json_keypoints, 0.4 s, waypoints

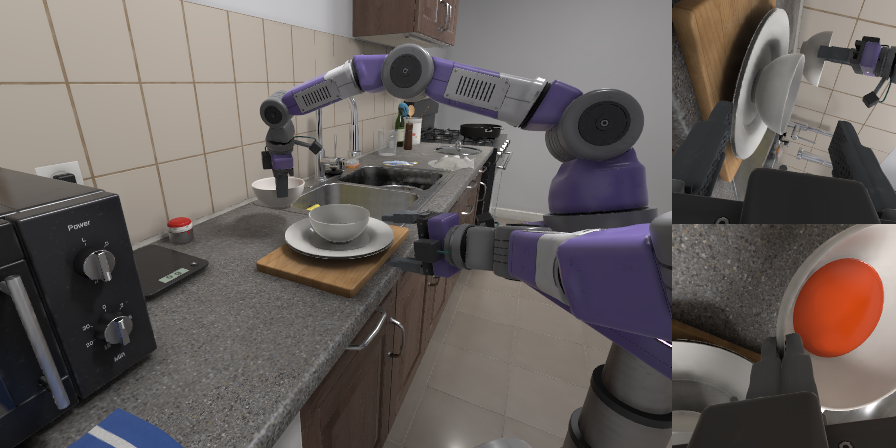R 502 -615 1047, -1 -30 -95, 0 -95 30, 5. L 347 -242 1045, 41 -88 -24, 10 -22 97, 75. Camera 609 294 1310, -25 -89 -37, -96 28 -1
{"right": {"points": [502.6, -579.0, 1161.3, 501.9, -603.6, 1043.2, 501.9, -627.3, 1050.7]}, "left": {"points": [297.4, -136.2, 1073.2, 351.9, -251.9, 1090.6, 342.2, -231.4, 998.5]}}

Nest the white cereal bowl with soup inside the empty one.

{"right": {"points": [428.3, -452.5, 1206.3, 427.9, -480.7, 1089.2, 427.9, -499.7, 1095.5]}, "left": {"points": [297.2, -135.9, 1073.5, 351.7, -251.6, 1090.8, 342.0, -231.0, 998.7]}}
